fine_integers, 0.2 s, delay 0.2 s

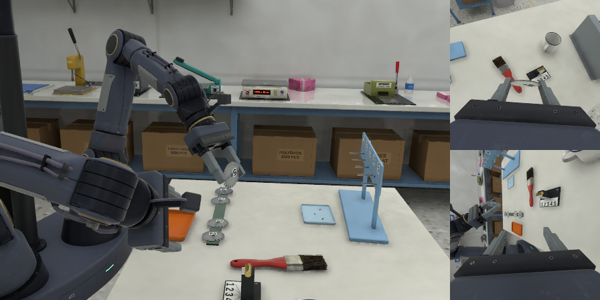R 494 -161 226, -4 84 -55, 29 -51 -81, 78. L 484 110 225, 64 -20 -74, -25 -97 5, 59. Base. Camera 864 -800 566, -38 88 -28, 92 40 2
49395,-16105,22589,-21232,-3394,-1239,7771,48413,10966,22462,27933,-3199,10558,5881,0,0,0

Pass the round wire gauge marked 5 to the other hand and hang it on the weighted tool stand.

48484,-20461,25217,-23427,-4349,-3001,7771,52839,19806,26316,29478,927,10739,4628,12,-4,1
